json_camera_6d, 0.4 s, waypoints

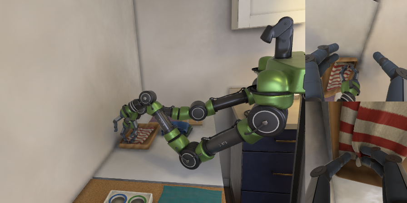R -156 252 1403, -9 96 28, 100 9 0, 20, tips 0 -19 145, 12 18 146, -12 18 146. L -151 159 1134, -27 88 39, -96 -28 -2, 70, tips 0 44 146, 12 -42 146, -12 -43 147. Base. Camera 644, -9 -96 -27
{"right": {"position": [-0.156, 0.252, 1.403], "rotation": [0.028, -0.277, 0.960, 0.996, 0.091, -0.003], "gripper": 0.020, "thumb": [0.000, -0.019, 0.145], "index": [0.012, 0.018, 0.146], "middle": [-0.012, 0.018, 0.146]}, "left": {"position": [-0.151, 0.159, 1.134], "rotation": [-0.089, 0.379, -0.921, -0.959, -0.282, -0.024], "gripper": 0.070, "thumb": [0.000, 0.044, 0.146], "index": [0.012, -0.042, 0.146], "middle": [-0.012, -0.043, 0.147]}, "base": [0.000, 0.000, 0.000]}

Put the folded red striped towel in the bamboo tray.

{"right": {"position": [-0.156, 0.248, 1.405], "rotation": [0.028, -0.281, 0.959, 0.971, 0.234, 0.040], "gripper": 0.020, "thumb": [0.000, -0.019, 0.145], "index": [0.012, 0.018, 0.146], "middle": [-0.012, 0.018, 0.146]}, "left": {"position": [-0.151, 0.159, 1.134], "rotation": [-0.089, 0.379, -0.921, -0.959, -0.282, -0.024], "gripper": 0.070, "thumb": [0.000, 0.045, 0.146], "index": [0.012, -0.043, 0.146], "middle": [-0.012, -0.043, 0.147]}, "base": [0.000, 0.000, 0.000]}
